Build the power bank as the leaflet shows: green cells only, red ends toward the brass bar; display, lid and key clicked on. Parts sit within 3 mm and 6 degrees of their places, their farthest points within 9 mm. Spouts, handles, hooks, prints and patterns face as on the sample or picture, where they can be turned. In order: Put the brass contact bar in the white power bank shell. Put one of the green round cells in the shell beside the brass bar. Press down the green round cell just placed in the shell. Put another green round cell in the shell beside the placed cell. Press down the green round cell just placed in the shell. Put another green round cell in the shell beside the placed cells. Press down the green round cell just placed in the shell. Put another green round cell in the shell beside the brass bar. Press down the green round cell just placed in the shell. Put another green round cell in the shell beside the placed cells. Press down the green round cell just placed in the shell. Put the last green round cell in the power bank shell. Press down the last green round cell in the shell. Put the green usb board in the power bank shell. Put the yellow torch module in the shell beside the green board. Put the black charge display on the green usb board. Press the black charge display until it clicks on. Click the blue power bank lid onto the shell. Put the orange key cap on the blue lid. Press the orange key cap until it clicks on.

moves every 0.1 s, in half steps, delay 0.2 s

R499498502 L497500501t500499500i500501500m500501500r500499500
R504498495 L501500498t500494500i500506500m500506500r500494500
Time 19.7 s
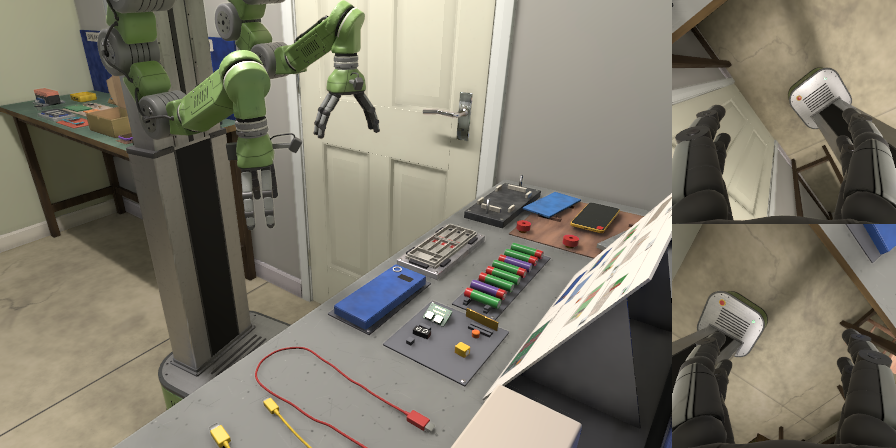C526 R464599473504600500507499400126t518426647i518574647m482574647r482426647e407562520 L508582554499600498405498468126t518574647i518426647m482426647r482574647e456546606

R512498485 L505498493t500488500i500512500m500512500r500488500
R516498467e522486480 L511498487500498500500t500488500i500512500m500512500r500488500e513508486
R515496446e528480469 L515500480500496500500t500491500i500511500m500511500r500489500
R502494427 L521500471500494500500t500494500i500511500m500511500r500489500
R486494413 L523498464500494500500t500495500i500511500m500511500r500489500
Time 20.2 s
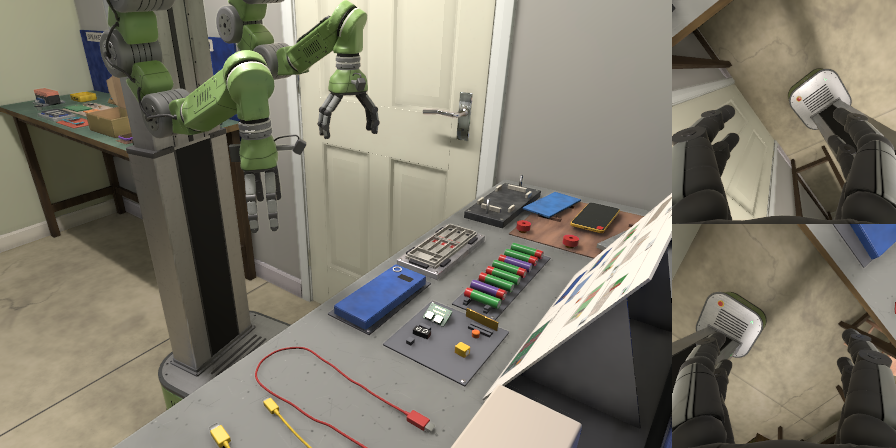C526 R467599465503600500507500400126t518426647i518574647m482574647r482426647e411560515 L510582551499600498406498467105t518561647i518439647m482439647r482561647e459546603

R464494409 L522498461501494498500t500495500i500511500m500511500r500489500
R447492414 L522498461499494497500t500494500i500511500m500511500r500489500
R433494424 L520498460498492499500t500493500i500511500m500511500r500489500
R424494432 L520496460500492500500t500492500i500510500m500510500r500490500
R419494440 L518498460500492500500t500491500i500505500m500505500r500495500
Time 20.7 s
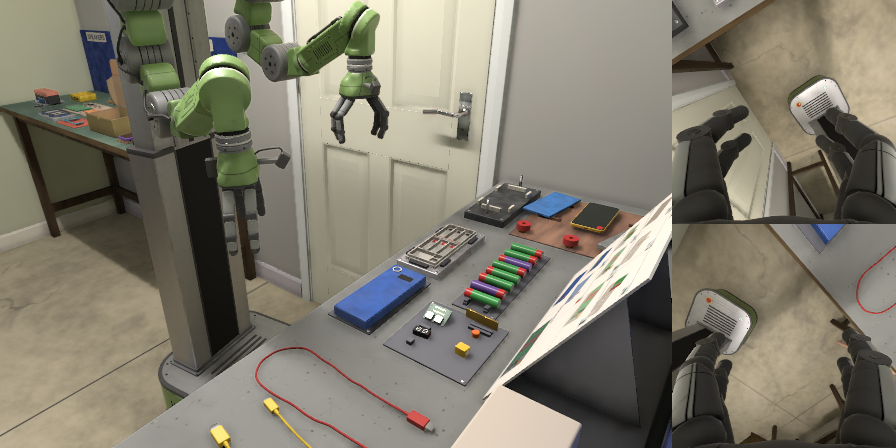C526 R457598442504600501507500400126t518426647i518574647m482574647r482426647e415558504 L517582540499600499408499461080t518552647i518455647m482455647r482545647e467545594

R415494447 L518498460499492497500t500491500i500504500m500504500r500496500
R409496456 L516498459499492497500t500491500
R407496462 L514498458498490499500t500490499i500519497m500519497r500481497
R402496470 L511498457500488500500t500499500i500501500m500501500r500499500
R400494476 L507498456501488498500t500499500
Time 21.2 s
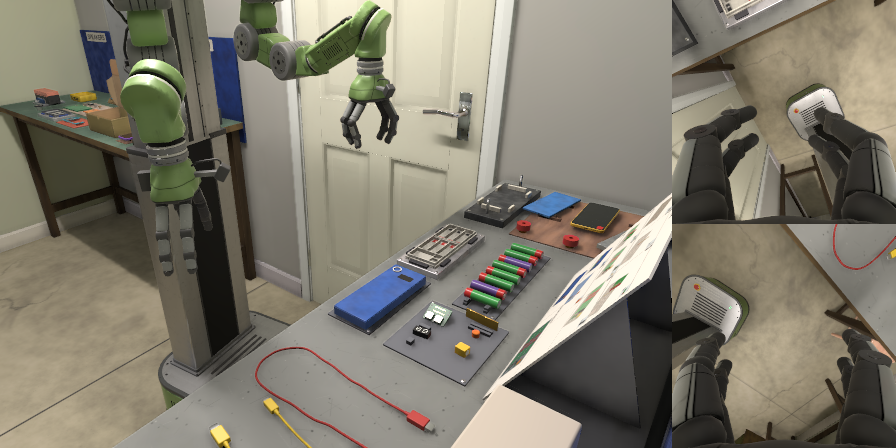C526 R434597427504600500507500400126t518426647i518574647m482574647r482426647e411557498 L522582528499600499412499453058t518538647i518464647m482464647r482536647e474543585

R400494482 L502498456499486497500t500502500i500491501m500491501r500509501
R400496491 L495498458498484499500
R397496498 L490498463500484500500
R399496503 L483500469500484500500
R406496508 L481498476498486499500
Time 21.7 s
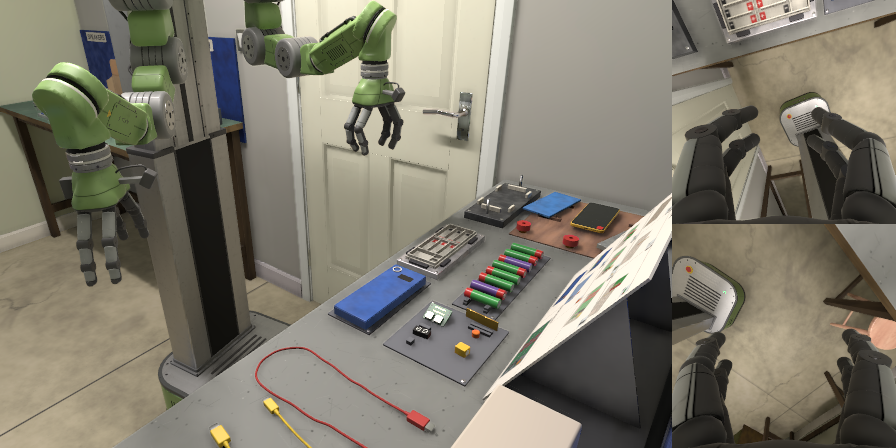C526 R406596422504600500507500400126t518426647i518574647m482574647r482426647e404557496 L522582516499600500419500441060t518538647i518462647m482462647r482538647e478540576

R420496511 L480498485499488497500
R439496513 L484500492500490500500
R458496511 L487500495500492500500
R477498507 L492498497
R492498504
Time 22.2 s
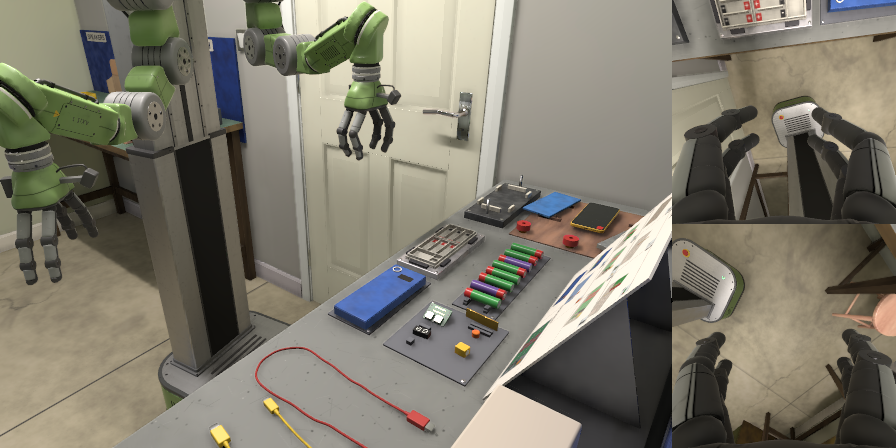C526 R386595424504600500507499400126t518426647i518574647m482574647r482426647e399557496 L518582511500600500426500433060t518538646i518462647m482462647r482538647e477538574

hold
hold
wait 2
R499498504 L499498504
R498496506 L498498506
L500498506
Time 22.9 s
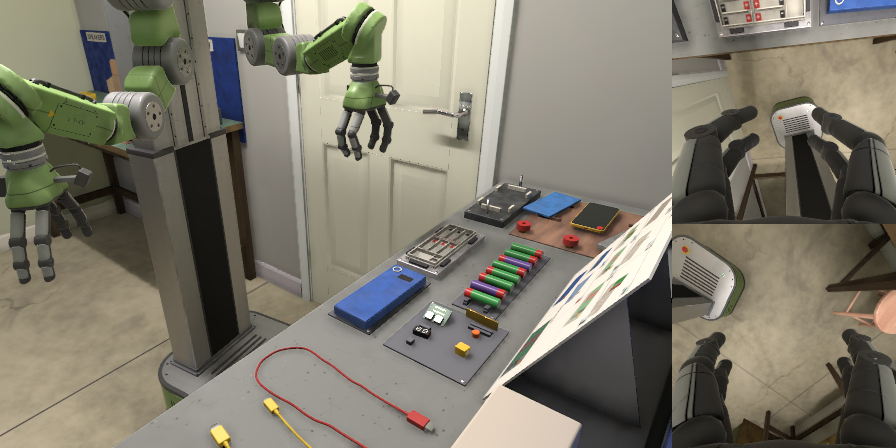C526 R386595424504600500507500400126t518426647i518574647m482574647r482426647e398557496 L517582511500600500426500433060t518538646i518462647m482462647r482538647e477538574

hold
L499498504
hold
hold
B505499500
B512497501
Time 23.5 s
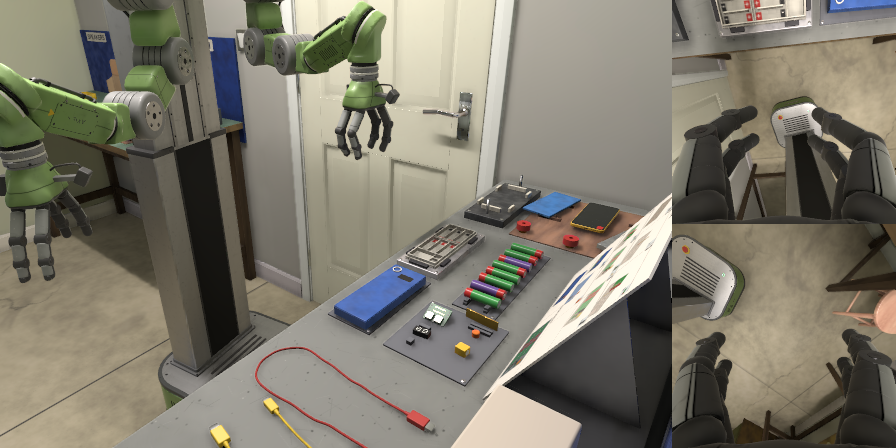C526 R385595425504600500507499400126t518426647i518574647m482574647r482426647e398557496 L517582511500600500426500433060t518538646i518462647m482462647r482538647e476538574

B521495501
B529494501
B536492502
B542491503
B548489503
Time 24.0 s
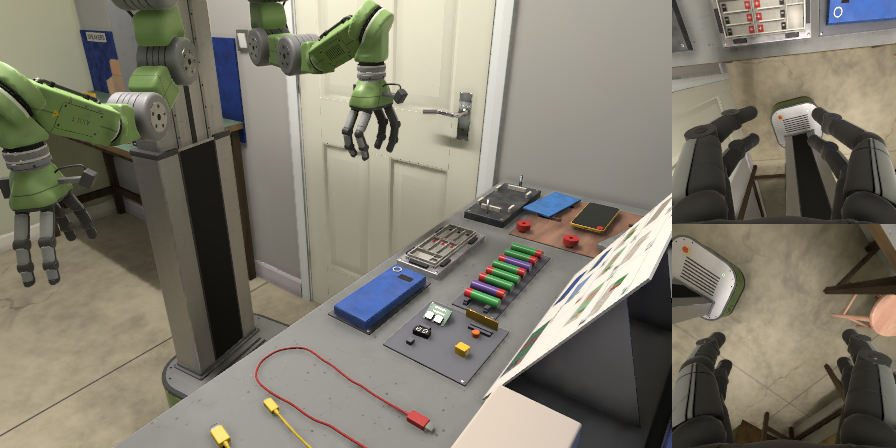C526 R393595418504600499507499400126t518426647i518574647m482574647r482426647e408557488 L524581505501600500426500432060t518538646i518462647m482462647r482538647e485538566

B551489502
B554488502
B556488503
B556487503
B555488503
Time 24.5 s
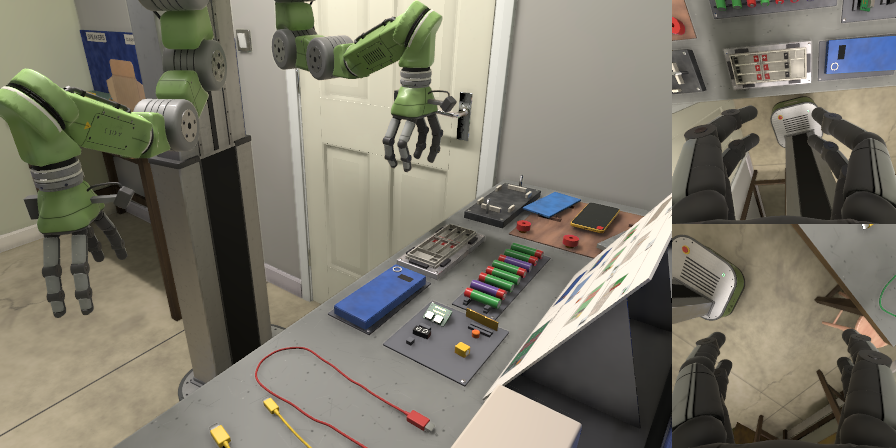C526 R415595398504600500508499400126t518426647i518574647m482574647r482426647e430557468 L546582486500600500427500432060t518538646i518462647m482462647r482538647e507538546

B554488503
B551489502
B546490502
B540491502
B533492502
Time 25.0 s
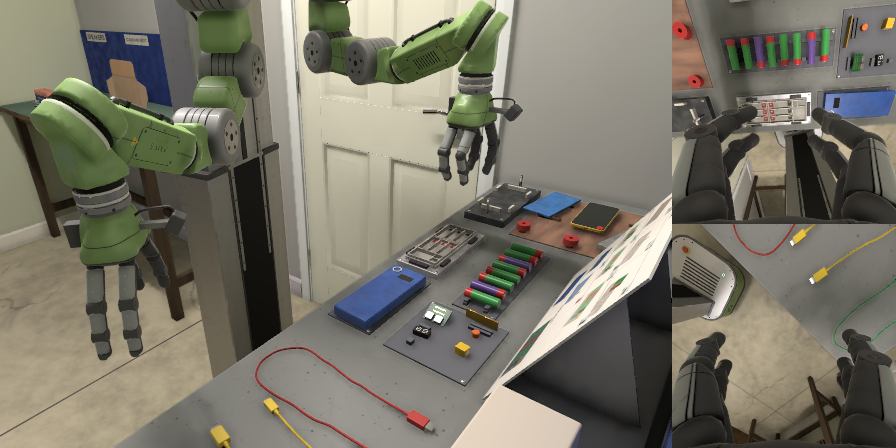C526 R439595377503600500509500400126t518426647i518574647m482574647r482426647e452557448 L568582467500600500428500431060t518538646i518462647m482462647r482538647e528538527

B526494501
B519496501
B511498501
hold
hold
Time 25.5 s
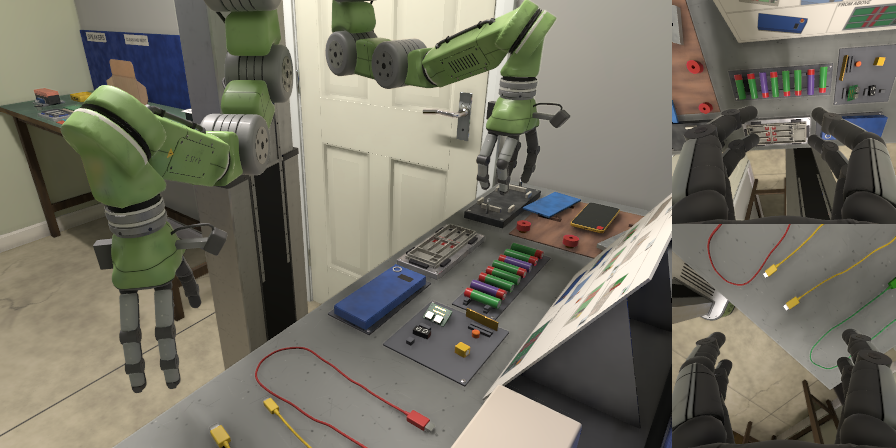C526 R451595366503600500510500400126t518426647i518574647m482574647r482426647e462557439 L580582457500600500428500430060t518538646i518462647m482462647r482538647e537538519

hold
hold
hold
hold
hold
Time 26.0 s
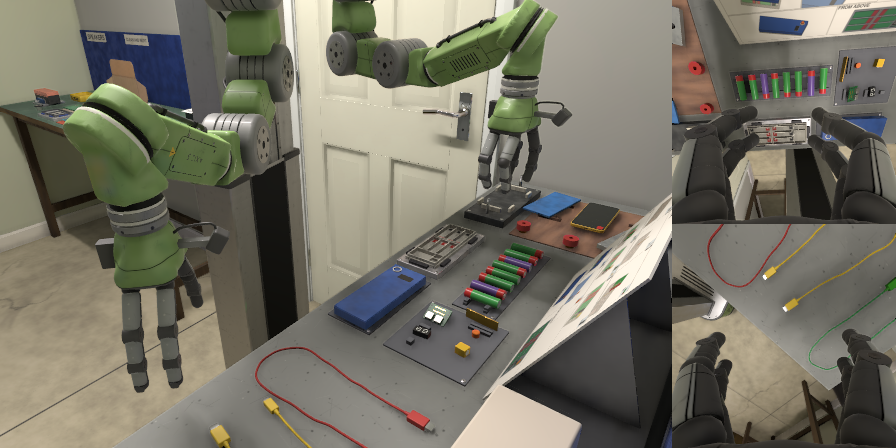C526 R451595367504600500510499400126t518426647i518574647m482574647r482426647e462557439 L580582457500600500428500430060t518538646i518462647m482462647r482538647e538538519

hold
hold
hold
R499506504e501508498 L499506504e501506498
R499520502e501522498 L499520502e501522498
